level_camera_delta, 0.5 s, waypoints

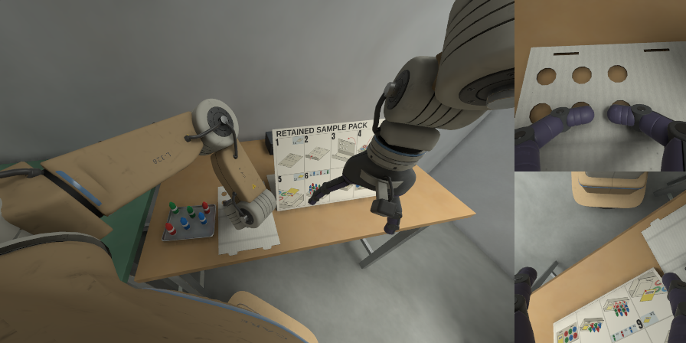R 186 307 185, 0 100 0, -90 0 44, 126, tips 0 -74 146, 0 74 147. L -72 566 401, -11 72 68, 99 0 16, 11, tips 0 15 131, 0 -13 131. Base. Camera 570, 0 71 70, 100 0 0

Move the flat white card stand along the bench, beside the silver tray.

R500500500500500500500 L499500501500500500506t500504500i500496500 B500500500
